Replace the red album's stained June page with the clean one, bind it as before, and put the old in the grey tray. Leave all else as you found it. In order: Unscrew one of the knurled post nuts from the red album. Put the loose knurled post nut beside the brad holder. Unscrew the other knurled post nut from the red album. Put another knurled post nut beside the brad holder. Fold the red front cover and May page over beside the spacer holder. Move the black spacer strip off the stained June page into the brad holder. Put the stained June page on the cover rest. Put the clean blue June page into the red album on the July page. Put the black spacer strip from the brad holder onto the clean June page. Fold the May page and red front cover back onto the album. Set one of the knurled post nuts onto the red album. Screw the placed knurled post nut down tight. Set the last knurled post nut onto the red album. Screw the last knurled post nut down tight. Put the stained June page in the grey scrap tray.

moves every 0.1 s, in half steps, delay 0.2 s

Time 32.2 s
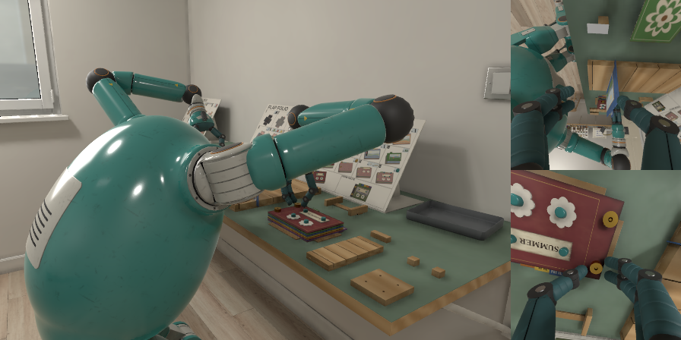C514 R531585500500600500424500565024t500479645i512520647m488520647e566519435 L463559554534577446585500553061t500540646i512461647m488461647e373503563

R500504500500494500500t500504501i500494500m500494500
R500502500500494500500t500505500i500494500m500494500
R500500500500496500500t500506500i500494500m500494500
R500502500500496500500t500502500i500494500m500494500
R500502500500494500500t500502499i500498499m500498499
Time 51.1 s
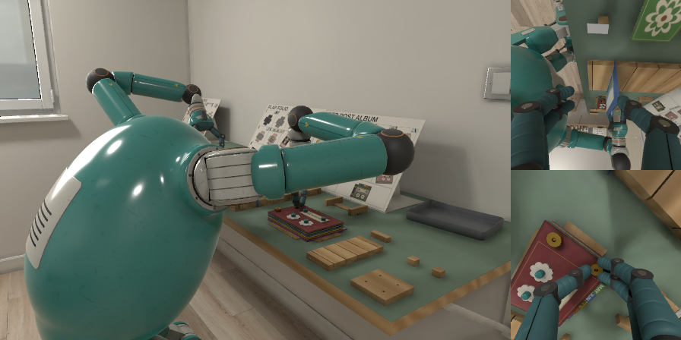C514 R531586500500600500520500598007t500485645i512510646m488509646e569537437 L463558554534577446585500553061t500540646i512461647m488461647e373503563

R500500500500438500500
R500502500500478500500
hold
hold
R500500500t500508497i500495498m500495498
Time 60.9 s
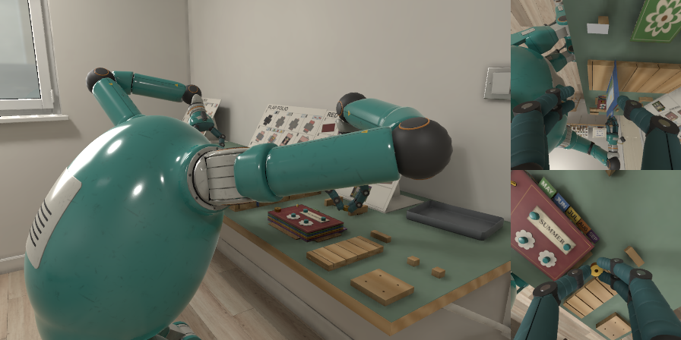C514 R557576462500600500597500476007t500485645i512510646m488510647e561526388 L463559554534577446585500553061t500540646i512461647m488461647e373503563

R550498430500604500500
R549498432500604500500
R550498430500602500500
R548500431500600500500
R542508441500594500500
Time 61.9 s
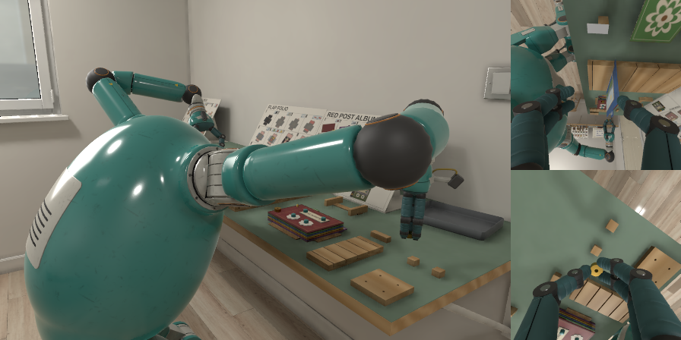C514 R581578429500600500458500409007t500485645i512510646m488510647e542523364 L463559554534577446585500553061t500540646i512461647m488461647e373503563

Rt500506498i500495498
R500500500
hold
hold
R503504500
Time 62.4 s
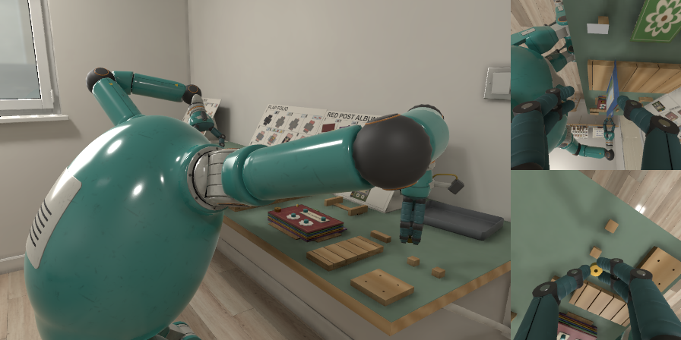C514 R581580429500600500457500410008t500485645i512509646m488510647e542523364 L463559554534577446585500553061t500540646i512461647m488461647e373503563

R504510498
R508520496
R511526496
R511528496
R508528496
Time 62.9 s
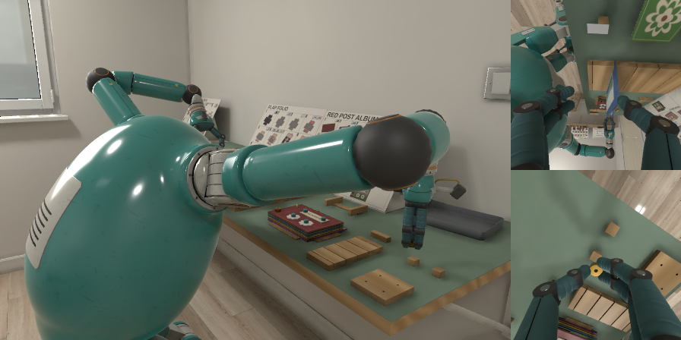C514 R582583428500600500457500410008t500485645i512509646m488510647e542523364 L463559554534577446585500553061t500540646i512461647m488461647e373503563

R506522499
R502514501
R500508500
hold
hold
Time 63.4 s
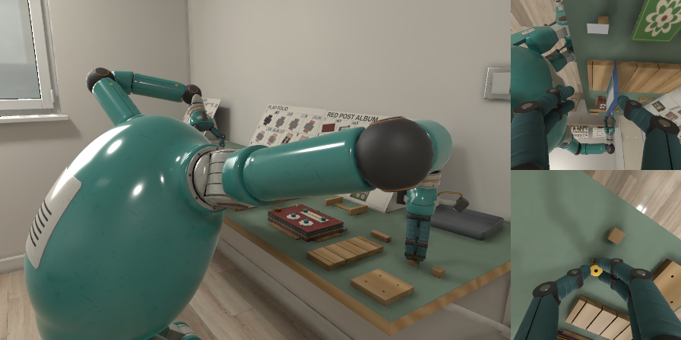C514 R583589427500600500458500409008t500485645i512509646m488510647e543524364 L463559554534577446585500553061t500540646i512461647m488461647e373503563

hold
Rt500503499i500498499m500498499
Rt500501500i500499500m500499500
Rt500498500i500501500m500502500
Rt500497500i500503500m500503500
Rt500496500i500504500m500504500
Rt500493500i500510500m500510500
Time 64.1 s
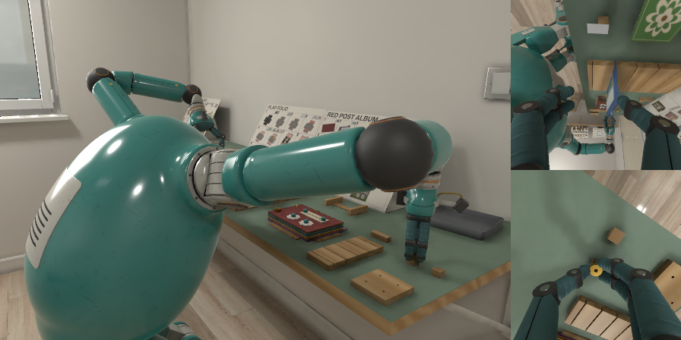C514 R583589427500600500458500409010t500483646i512510646m488511647e543524364 L463559554534577446585500553061t500540646i512461647m488461647e373503563

Rt500496500
Rm500506500
hold
hold
Ri500501500
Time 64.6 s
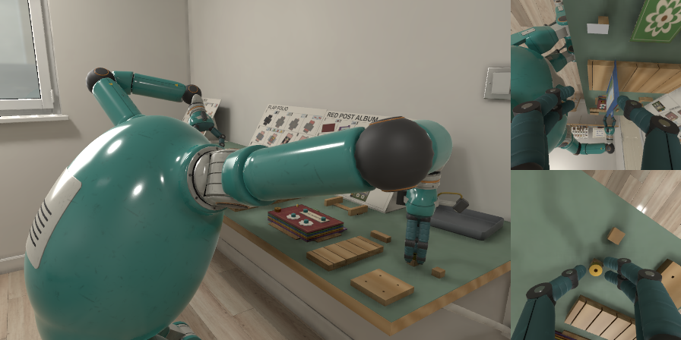C514 R583589427500600500458500409026t500477646i512520646m488521647e543524364 L463559554534577446585500553061t500540646i512461647m488461647e373503563

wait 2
R500486500500504500500t500499500i500502500m500502500
R499468502500510500500
R491444508500526500500m500501500
R477430520502542501500
R450444545500548503500
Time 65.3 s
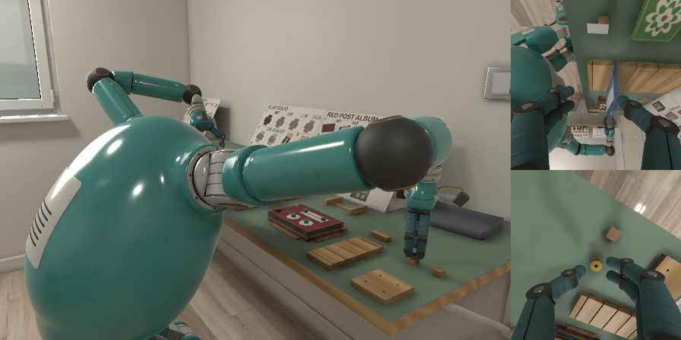C514 R583584428500600500452500412029t500476646i512523646m488523647e543523364 L463559554534577446585500553061t500540646i512461647m488461647e373503563

R424468567499550502500
R411486581499550502500
R409494584500552503500
R409498584500552503500e555510567
R410498582500552503500e555506580
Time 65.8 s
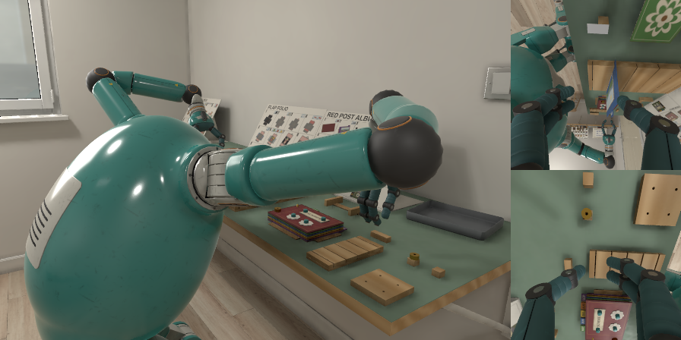C514 R566574444501600500418501443030t500476646i512523646m488523647e548524370 L463559554534577446585500553061t500540646i512461647m488461647e373503563

R409496584500552503500e556504595
R409498584500552503500e552502610
R410498582500552503500e542496620
R409498584500552503500e530488629
R409496584500552503500
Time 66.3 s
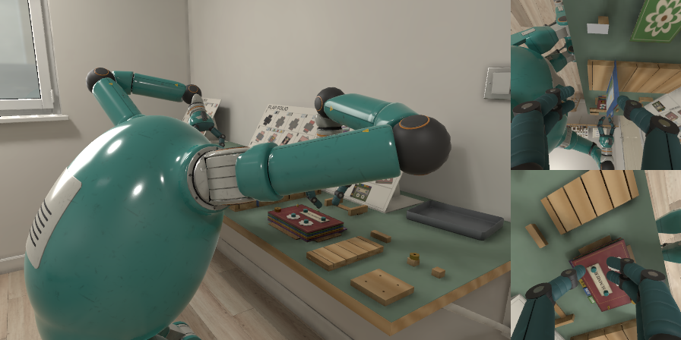C514 R541573467501600499401501487030t500476646i512523646m488523647e564526394 L463559554534577446585500553061t500540646i512461647m488461647e373503563

R411498581500552503500
R424512570502550501500
R439526557502544501500
R466530532502526501500
R490528510
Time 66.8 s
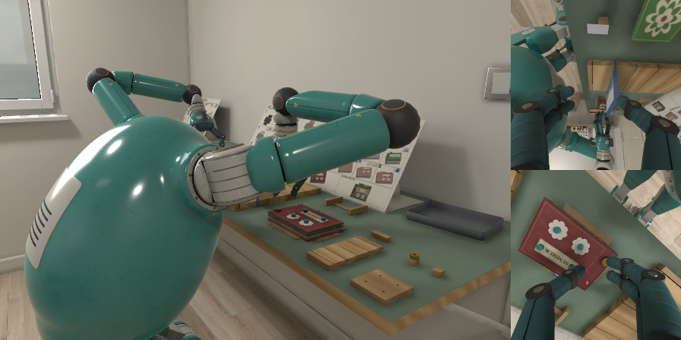C514 R518574488501600499406501534030t500476646i512523646m488523647e567522430 L463559554534577446585500553061t500540646i512461647m488461647e373503563

R500518500
R500510500
R500504500
hold
hold
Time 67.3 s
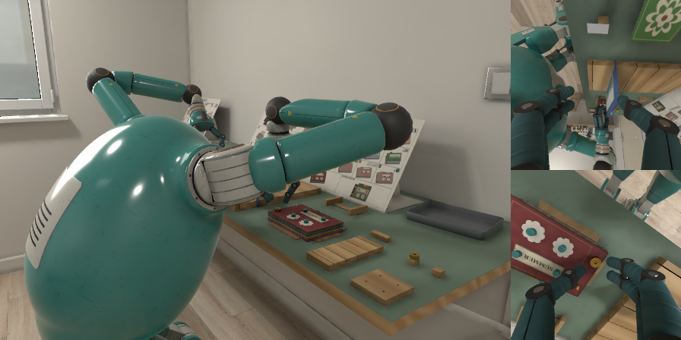C514 R516579491501600500409501541030t500476646i512523646m488523647e567524437 L463559554534577446585500553061t500540646i512461647m488461647e373503563

R500504500500504500500t500503500i500497500m500497500
R500510500500506500500t500504499i500498500m500497499
R502520501500506500500t500502500i500497500m500498500
R503526500500508500500t500504499m500497499
R503524500499508502500t500499500m500499500
R502516501500506500500t500499500
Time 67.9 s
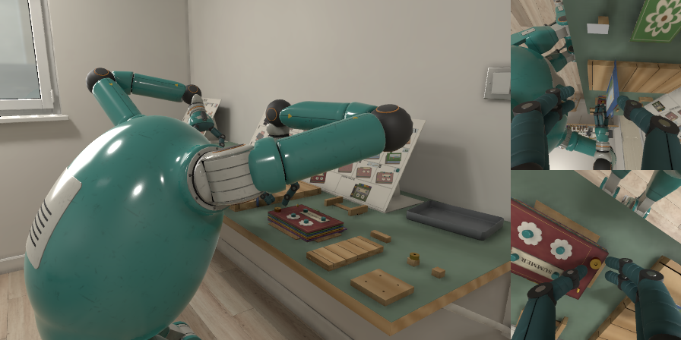C514 R516582491501600500410501544024t500479645i512521646m488521646e567525437 L463559554534577446585500553061t500540646i512461647m488461647e373503563

R500506500500504500500
hold
hold
R502500501502498501500t500504500i500496500m500496500
R502502501500496500500
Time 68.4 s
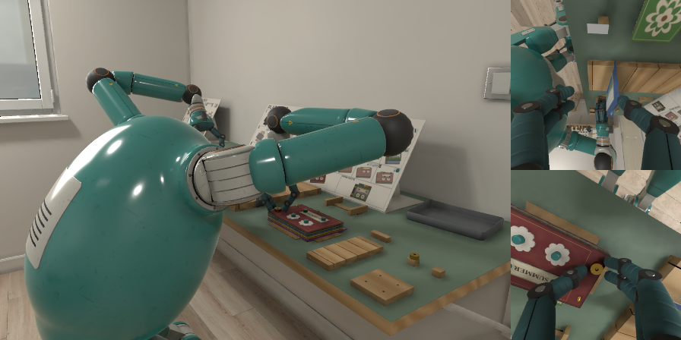C514 R516585491500600500412500548023t500479645i512520646m488520646e568527437 L463559554534577446585500553061t500540646i512461647m488461647e373503563

R500502500500496500500t500504500i500495500m500495500
R500502500500496500500t500504500i500495500m500495500
R500500500500496500500t500504500i500495500m500495500
R500500500500494500500t500504500i500495500m500495500
R500500500500492500500t500499500i500499500m500495500
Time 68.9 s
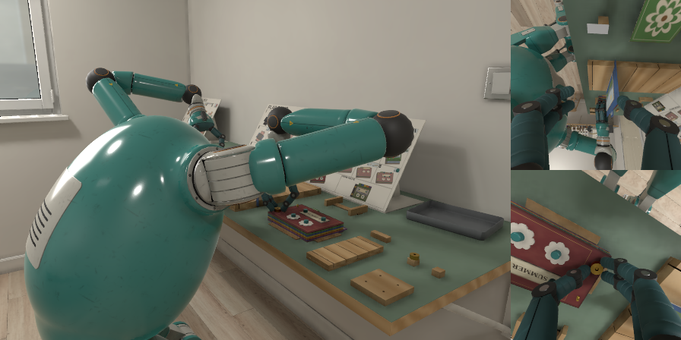C514 R516586491500600500411500545012t500484645i512514647m488514646e568527437 L463559554534577446585500553061t500540646i512461647m488461647e373503563

R500500500500486500500t500502499i500498499m500499499
R500502500501450498500t500506497i500495498m500497498
R500502500501412498500t500509497i500494498m500496498e500506503
R500500500501394498500
R500500500501390498500
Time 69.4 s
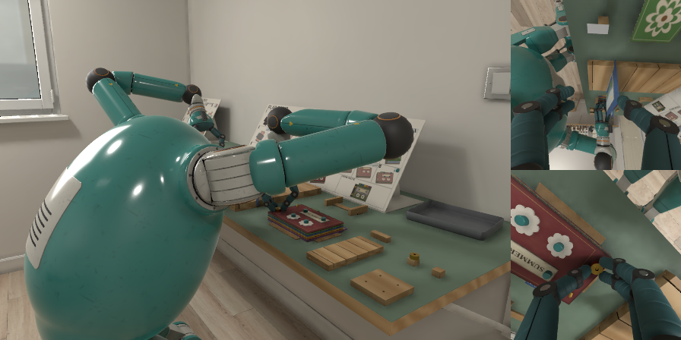C514 R516586491500600500402500518009t500485645i512513647m488511646e568528437 L463559554534577446585500553061t500540646i512461647m488461647e373503563

R498500499498390499500i500493497
R498502499500392497500i500492497m500495498
R501502498501392498500i500493497
R501500498501390498500t500508497i500493497m500494498e503514500
R501500498501390498500t500509496i500492497
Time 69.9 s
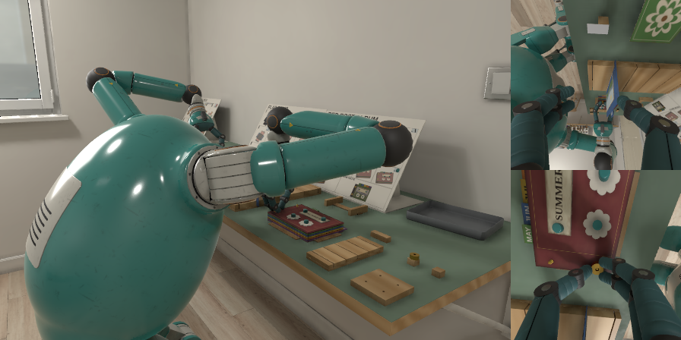C514 R516586491500600500434500425008t500486645i512512646m488511646e568533438 L463559554534577446585500553061t500540646i512461647m488461647e373503563

R501500498500390497500t500510496m500493497
R503502500500392497500
R504502498500392500500e500512500
R504502498500390500500i500494498
R504502498500390497500
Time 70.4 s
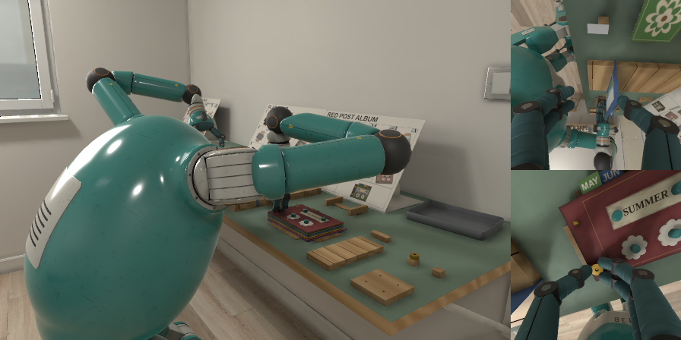C514 R515586491500600500530500405007t500486645i512511646m488511646e569537440 L463559554534577446585500553061t500540646i512461647m488461647e373503563

R504502498500392497500
R506502499501392498500
R506502499501392498500e501508498
R506502499501392498500e499484494
R504502501501390498500m500495499
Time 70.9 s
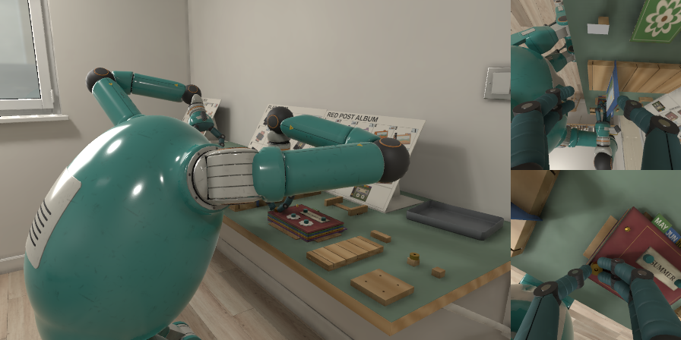C514 R515586491499600500597501477007t500485645i512510646m488510646e569542441 L463559554534577446585500553061t500540646i512461647m488461647e373503563

R504502501501390498500e500504500
R504502501501392498500
R504502501501392498500e500492497
R503502500501392498500e499484494
R503502500501392498500
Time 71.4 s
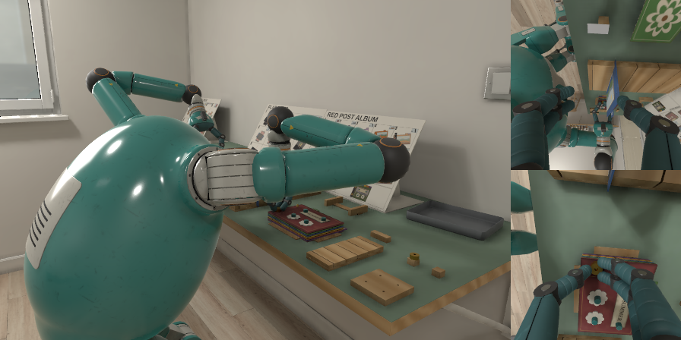C514 R516586491499600500569500572007t500486645i512511646m488510646e569542441 L463559554534577446585500553061t500540646i512461647m488461647e373503563

R504504501501390498500
R503502502501390498500
R502502501501392498500e501516506
R502504501501400498500
R502502501501436498500
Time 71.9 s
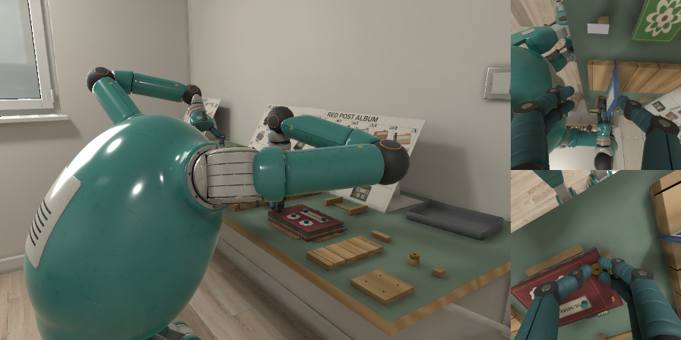C514 R516585491500600500474500596007t500486645i512511646m488510646e569543441 L463559554534577446585500553061t500540646i512461647m488461647e373503563

hold
hold
hold
Rt500505498i500496499m500497499
R502500501500504500500t500501500i500499500m500499500
R502498501500506500500t500498500i500501500m500501500
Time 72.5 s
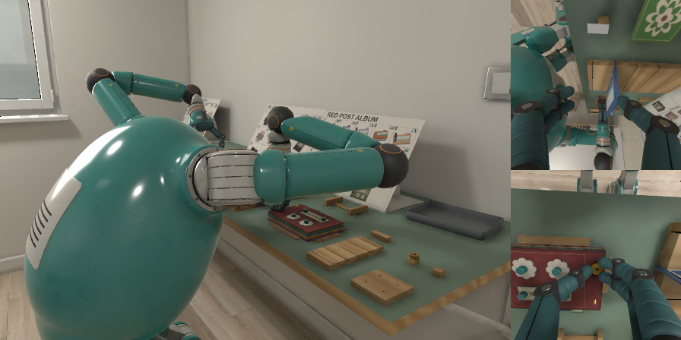C514 R516585491500600500439500579007t500487645i512511646m488510646e569545441 L463559554534577446585500553061t500540646i512461647m488461647e373503563

R502496501500516500500t500497500i500503500m500503500
R500498500500552500500t500496500i500504500m500504500
R500500500500588500500t500495500i500507500m500508500e499478494
R500500500499604502500
R500498500499608502500
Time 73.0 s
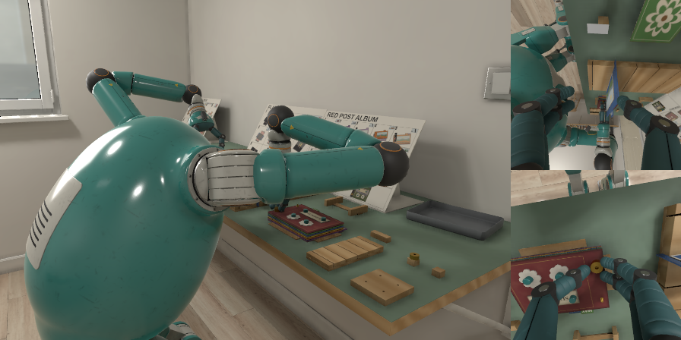C514 R516585491500600500464500593015t500482645i512515647m488514647e569544441 L463559554534577446585500553061t500540646i512461647m488461647e373504563

R500500500499610502500
R500500500500610500500e502482494
R500500500502610501500
R500498500500608503500
R499498502499608502500e498476496
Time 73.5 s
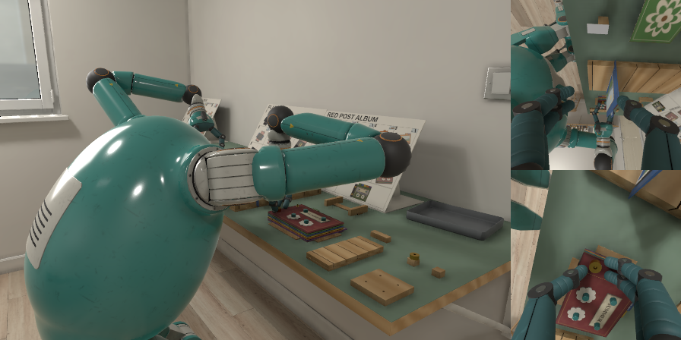C514 R516585491500600500561500579023t500479645i512520647m488520647e569539440 L463559554534577446585500553061t500540646i512461647m488461647e373503563

R500500500499608502500
R500500500500608500500
R500502500499608502500
R500500500499610502500
R500500500499610502500e495476496
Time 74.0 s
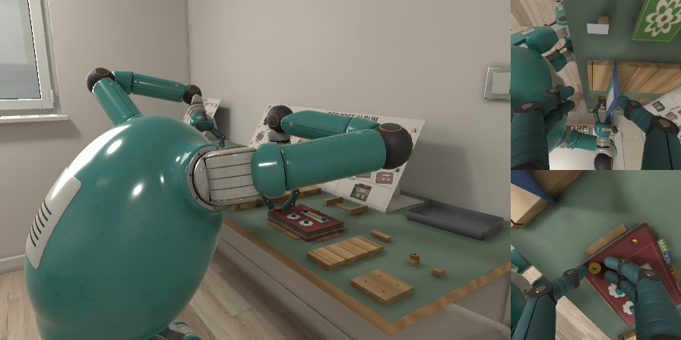C514 R516585491500600500599500489023t500479645i512520647m488520647e569534439 L463559554534577446585500553061t500540646i512461647m488461647e373503563

R500500500500608500500
R500500500500608500500
R500500500499608502500
R499500502500608503500
R500500500500608500500e498478493
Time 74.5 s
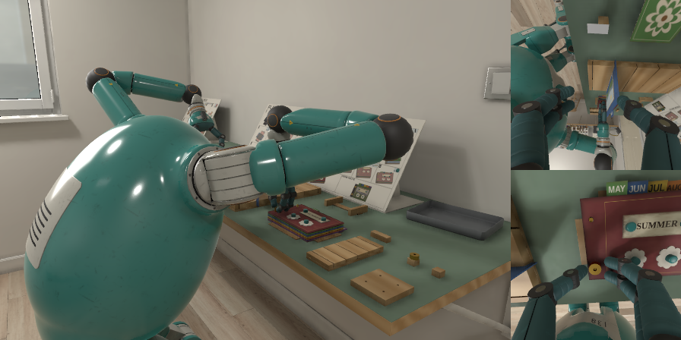C514 R516585491500600500542500409023t500479645i512520647m488520647e568529438 L463559554534577446585500553061t500540646i512461647m488461647e373503563

R500500500500610500500
R500498500499610502500
R500500500499608502500
R500500500499608502500e495478496
R500500500499608502500
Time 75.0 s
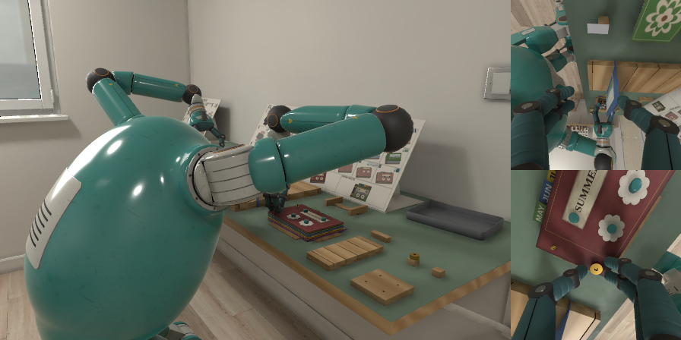C514 R516585491500600500443500418023t500479645i512520647m488520647e567525436 L463559554534577446585500553061t500540646i512461647m488461647e373503563

R500500500499610502500
R500500500500608500500
R500500500500608500500e494476495
R500500500500602503500
R500500500500564503500
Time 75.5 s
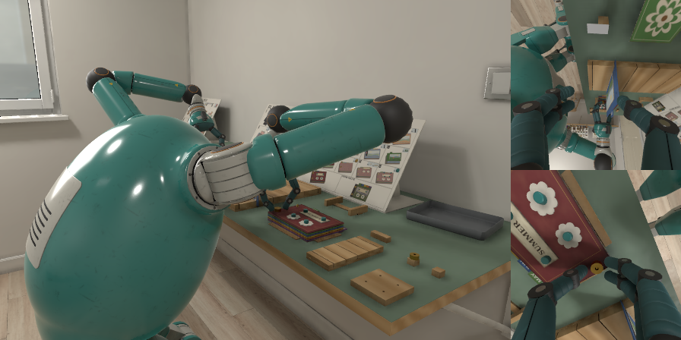C514 R516585491501600500400501506023t500479645i512520647m488520647e566520436 L463559554534577446585500553061t500540646i512461647m488461647e373503563

R500500500500522500500
hold
hold
R500502500500496500500t500504500i500495500m500496500
Rm500495500
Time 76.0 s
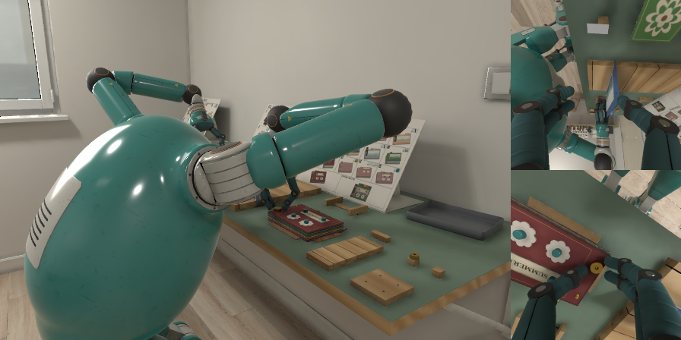C514 R516585491500600500410500543023t500479645i512520647m488520647e565517435 L463559554534577446585500553061t500540646i512461647m488461647e373503563

R500502500500496500500t500505500i500495500m500495500
R500502500500494500500t500505500i500495500m500495500
Rt500504500i500495500m500495500
R500502500500496500500t500499500i500494500m500495500
R500502500500494500500t500499500i500499500m500494500
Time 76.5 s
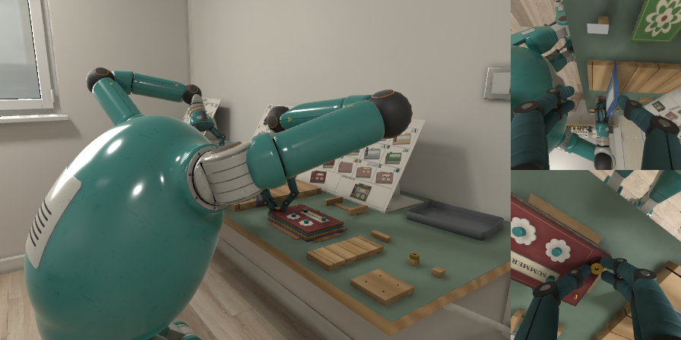C514 R516585491500600500408500539011t500485645i512514647m488514647e565517435 L463559554534577446585500553061t500540646i512461647m488461647e373503563

R500500500500484500500t500503499i500498499m500498499
R500500500500448500500t500508498i500496498m500497498
R500502500501412498500t500511496i500492497m500495497
R500500500501398498500t500508497i500494498e503512502
R498500499500394497500t500508497i500493498
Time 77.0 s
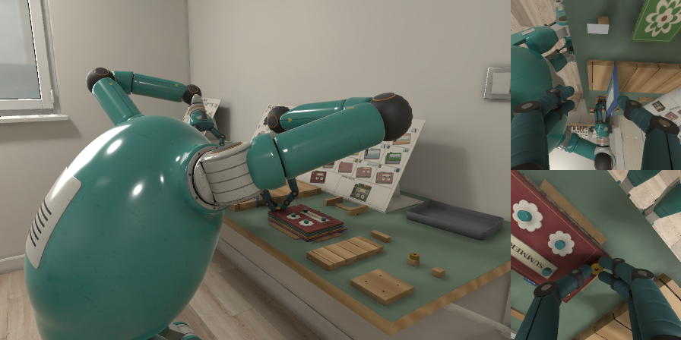C514 R516585491500600500401500512008t500486645i512512647m488511647e566519435 L463559554534577446585500553061t500540646i512461647m488461647e373503563

R498502499500392497500t500509497i500493497m500494498
R500502500500392500500t500510496i500492496m500493497
R501500498500394500500e503518502
R501500498501394498500i500492497
R501502498501392498500e502512501
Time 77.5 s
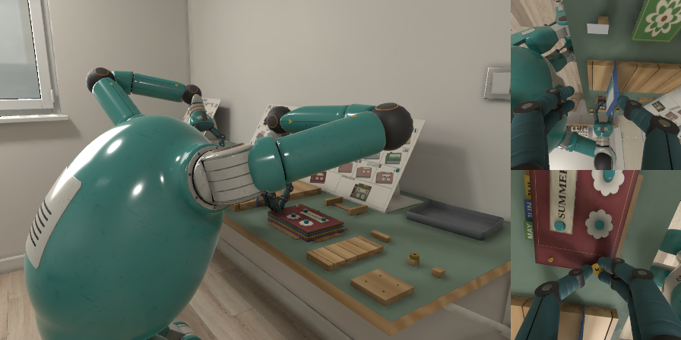C514 R516585491500600500437500422007t500487645i512511646m488510646e567524437 L463559554534577446585500553061t500540646i512461647m488461647e373503563

R501502498501392498500
R501500498500392497500
R504502498500394497500
R503502500501394498500e503518502
R504502498501392498500
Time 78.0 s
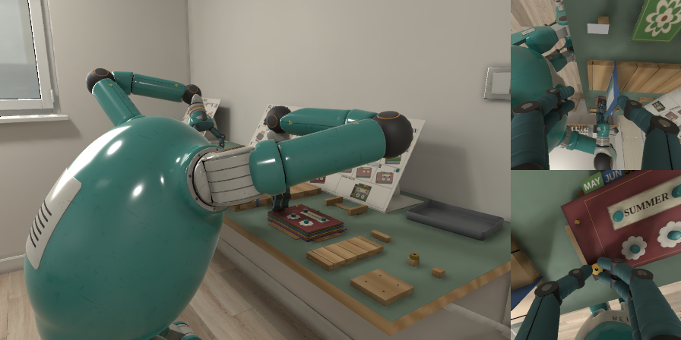C514 R516585491500600500533500406006t500487645i512510646m488510646e568528437 L463559554534577446585500553061t500540646i512461647m488461647e373503563

R504502498501392498500
R503504500500394497500t500506498i500499500m500498500e504514505
R503504500500394497500
R504502501500392497500
R504502501501392498500
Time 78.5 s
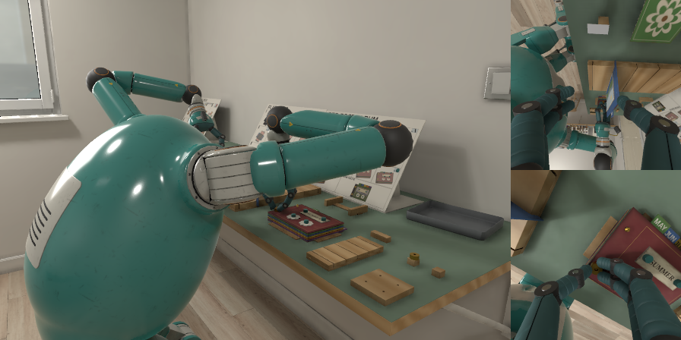C514 R515585491500600500597500478007t500486646i512510646m488510646e569533438 L463559554534577446585500553061t500540646i512461647m488461647e373503563

R504504501501394498500e500516503
R503504500501394498500
R503504500500392497500
R504504501500392497500e500512503
R504504501501394498500t500508497i500497499m500497499
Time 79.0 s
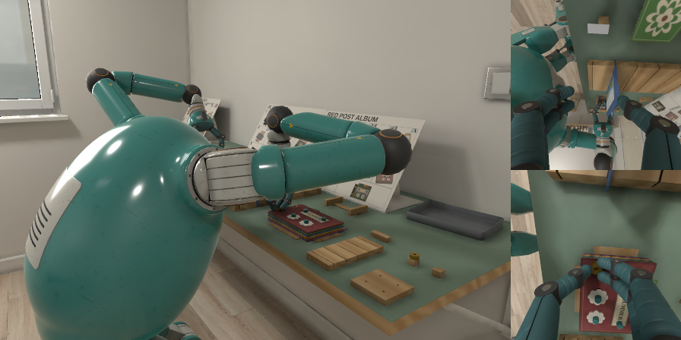C514 R516585491500600500570500571007t500486646i512510646m488510646e569537439 L463559554534577446585500553061t500540646i512461647m488461647e373503563

R503504500501394498500t500509496i500496498m500497498
R502504501501394498500
R503504502500392497500
R503502502500400497500m500495499e501514506
R502502501500438500500
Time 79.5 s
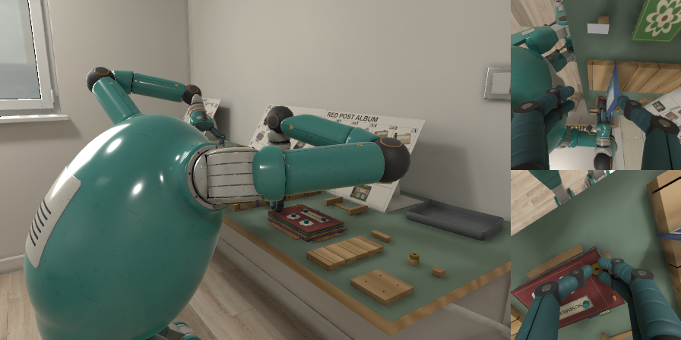C514 R516585491500600500477500597006t500487645i512511646m488510646e569542440 L463559554534577446585500553061t500540646i512461647m488461647e373502563

R502502501500478500500
hold
hold
R502504501500502500500t500506498i500496499m500496498
R502502501500504500500t500502499i500499499m500499499
R502500501500508500500t500499500i500501500m500501500
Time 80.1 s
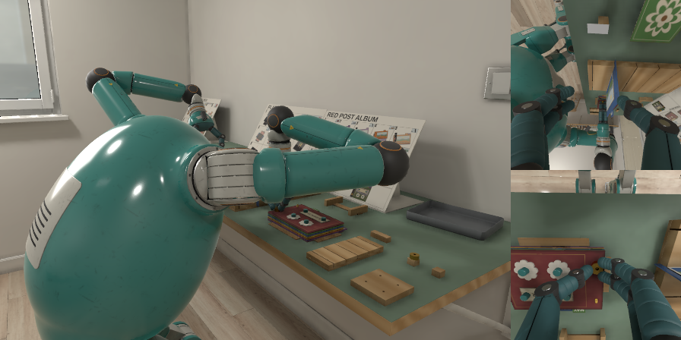C514 R516585491500600500442500581006t500487645i512511646m488510647e569544441 L463559554534577446585500553061t500540646i512461647m488461647e373503563

R502498501500516500500t500498500i500502500m500502500
R500498503500552500500t500497500i500503500m500503500
R499500502500588500500t500496500i500504500m500504500e501480496
R500500500499604502500t500494500i500508500m500508500
R500500500499608502500i500506500
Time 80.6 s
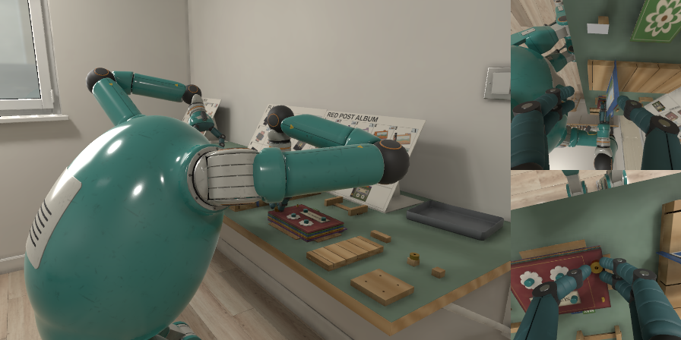C514 R516585491500600500467500595012t500484645i512514646m488513646e569543441 L463559554534577446585500553061t500540646i512461647m488461647e373503563

R500500500499608502500t500498500
R500500500500608500500
R500500500500608500500e500478493
R498500499500608503500
R500498500500608503500
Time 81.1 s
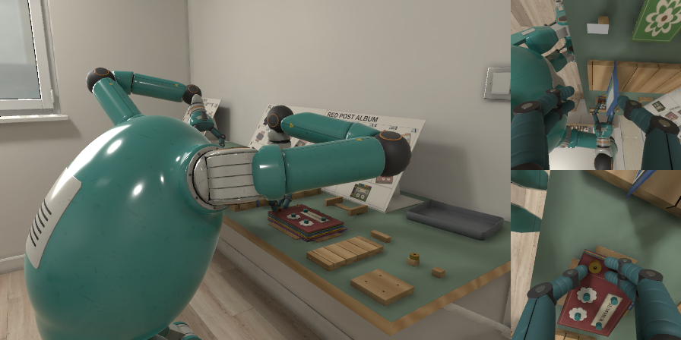C514 R516585491501600500563500577023t500479645i512520646m488520646e569538440 L463559554534577446585500553061t500540646i512461647m488461647e373503563

R500500500500608500500
R500500500500608500500e500478497
R500500500499608502500
R500500500499608502500
R500500500499608502500
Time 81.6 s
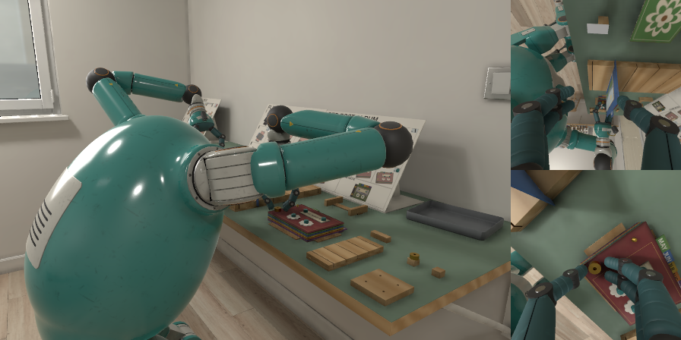C514 R516585491500600500599500486023t500479645i512520646m488520646e569533438 L463559554534577446585500553061t500540646i512461647m488461647e373503563

R500500500499608502500e499478492
R500500500500608500500
R500500500500608500500
R500500500499608502500
R500500500499608502500e498478493
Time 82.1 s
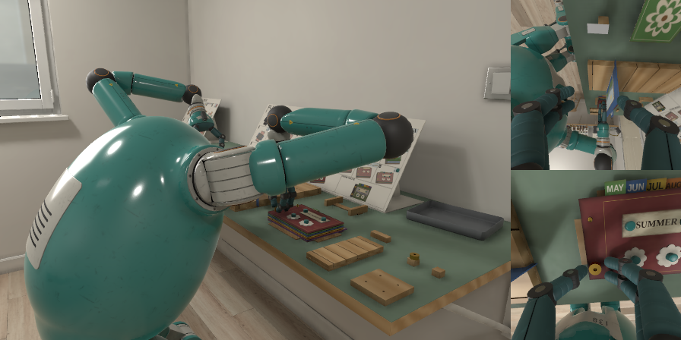C514 R516585491500600500540500408023t500479645i512520646m488520646e568528437 L463559554534577446585500553061t500540646i512461647m488461647e373503563

R499500502500608500500
R500500500500608500500
R500500500500608503500
R500500500500608503500
R500500500499608502500e494480498
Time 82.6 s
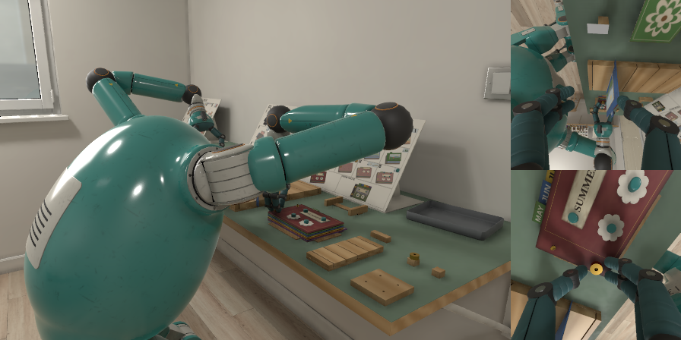C514 R516585491500600500443500418023t500479645i512520646m488520646e567523437 L463559554534577446585500553061t500540646i512461647m488461647e373503563

R500498500499608502500
R500498500499608502500
R500500500499608502500e492476497
R500500500500600500500
R500500500500562500500
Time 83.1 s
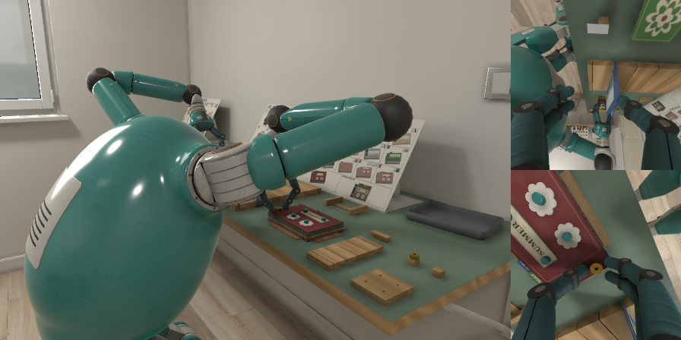C514 R516585491500600500400500507023t500479645i512520646m488520646e566519435 L463559554534577446585500553061t500540646i512461647m488461647e373503563

R500500500500522500500
hold
hold
R500502500t500503500i500497500m500496500
R500504500500496500500t500504500i500496500
R500504500500494500500m500495500
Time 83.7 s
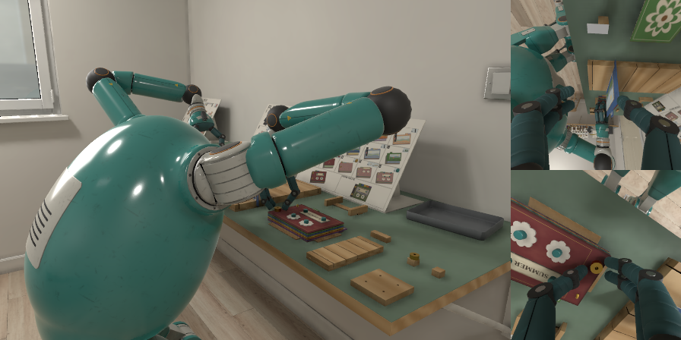C514 R516585491501600500410500543023t500479645i512520646m488520646e565516435 L463559554534577446585500553061t500540646i512461647m488461647e373503563

Rt500504500i500496500m500495500
R500502500500496500500t500504500i500496500m500495500
R500500500500494500500t500504500i500496500m500495500
R500500500500492500500t500499500i500496500m500495500
R499500502500486500500i500496500m500499500
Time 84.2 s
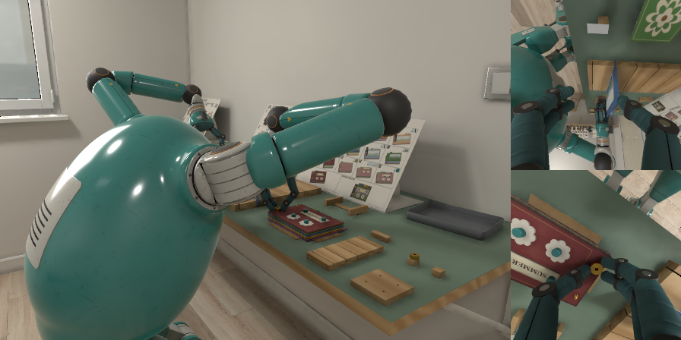C514 R516585491501600500408500540012t500485645i512515646m488514647e565516435 L463559554534577446585500553061t500540646i512461647m488461647e373503563

R500500500500450500500t500503499i500499500m500498499
R500500500500412500500t500508498i500498499m500496498
R500502500501396498500t500511496i500496498m500494497e506518502
R500502500501394498500t500511496i500493497m500492497
R500500500500394497500
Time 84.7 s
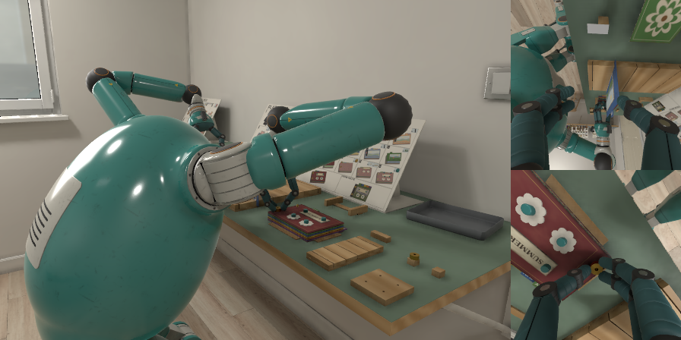C514 R516585491500600500400500503009t500485645i512512647m488511646e566519436 L463559554534577446585500553061t500540646i512461647m488461647e373503563

R500500500500392497500e505514504
R501500498500392500500
R501500498500394500500
R501502498501394498500e504518501
R501502498501392498500
